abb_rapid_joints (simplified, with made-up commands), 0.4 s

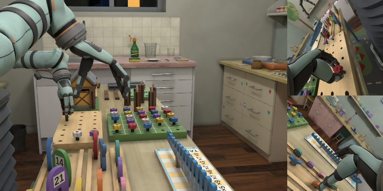R joints 43 54 -35 134 79 -121 106, 430 -183 198, 0 0 -100, 100 0 0, 81, tips 13 -10 103, 18 89 104, 3 90 105. L joints -8 53 -7 123 92 -73 -21, 310 276 35, 0 0 -100, -45 89 0, 20, tips 13 -24 104, 20 -56 105, 5 -56 105. Torso joints 264. Base. Camera 424 -813 334, 15 96 -22, 99 -15 0
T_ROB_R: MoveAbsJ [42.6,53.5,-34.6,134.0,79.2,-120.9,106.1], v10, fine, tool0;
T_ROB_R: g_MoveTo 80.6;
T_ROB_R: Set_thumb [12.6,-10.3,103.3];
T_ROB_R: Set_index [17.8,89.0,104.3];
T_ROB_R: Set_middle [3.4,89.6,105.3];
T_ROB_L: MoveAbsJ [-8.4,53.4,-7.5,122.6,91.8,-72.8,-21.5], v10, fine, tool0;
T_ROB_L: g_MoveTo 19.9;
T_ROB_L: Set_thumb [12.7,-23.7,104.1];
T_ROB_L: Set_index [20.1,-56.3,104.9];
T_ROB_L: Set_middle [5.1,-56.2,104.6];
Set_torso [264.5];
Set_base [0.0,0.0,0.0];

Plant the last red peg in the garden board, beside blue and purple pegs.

T_ROB_R: MoveAbsJ [42.5,53.4,-34.6,133.8,78.9,-120.7,105.8], v10, fine, tool0;
T_ROB_L: MoveAbsJ [0.4,55.7,-9.1,126.3,90.0,-76.5,-2.9], v200, fine, tool0;
T_ROB_L: g_MoveTo 5.5;
T_ROB_L: Set_thumb [13.2,-33.3,101.3];
T_ROB_L: Set_index [19.1,-50.3,103.2];
T_ROB_L: Set_middle [5.2,-51.1,103.2];
Set_base [0.0,0.1,0.0];
